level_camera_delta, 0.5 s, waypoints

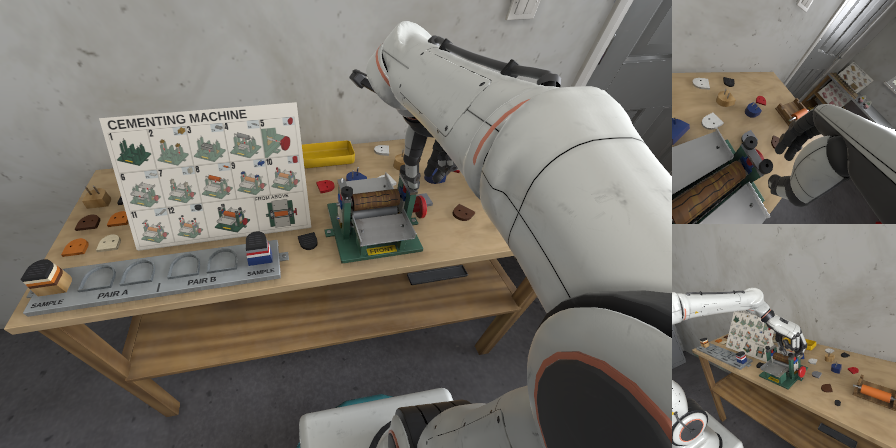R 187 407 535, 0 100 2, 80 -2 60, 37, tips 21 37 177, 33 95 178, 9 96 178, -14 57 94, -31 56 84. Base. Head -10 46. Camera 588, 0 72 70, 100 0 0

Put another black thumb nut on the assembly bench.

R402465491498575501501t500500500i500500500m500500500r500500500l500500500 B500500500 E501500
